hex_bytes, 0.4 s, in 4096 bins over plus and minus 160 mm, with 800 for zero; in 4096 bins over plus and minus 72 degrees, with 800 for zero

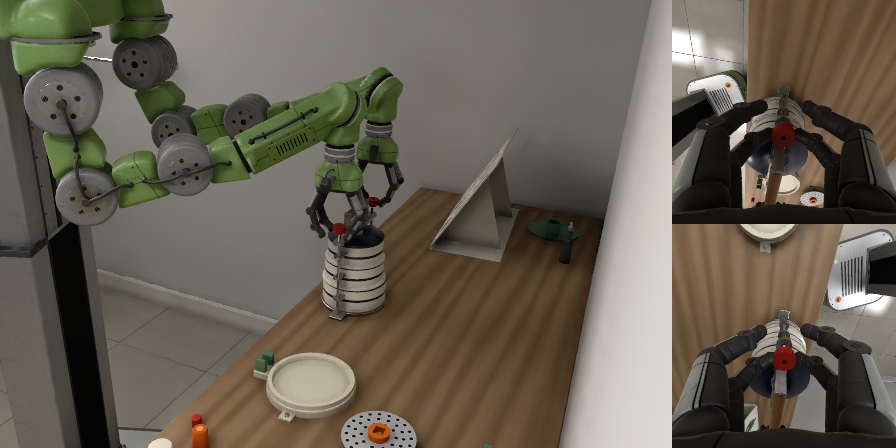R 16 505 1156, 0 100 0, -96 0 29, 36, tips 18 -26 147, 18 26 147, -18 18 145, -18 -19 146. L 105 506 1351, 0 100 0, 95 0 -30, 37, tips 19 27 146, 18 -26 146, -18 -19 145, -18 19 146. Base. Camera 724, 1 39 92, 100 -3 0

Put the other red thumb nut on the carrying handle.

7EE7B882B801801642B4D8008008008008008008008008008008008007F57B98248007FD641B4E800800800800800800800800800800800800800800800
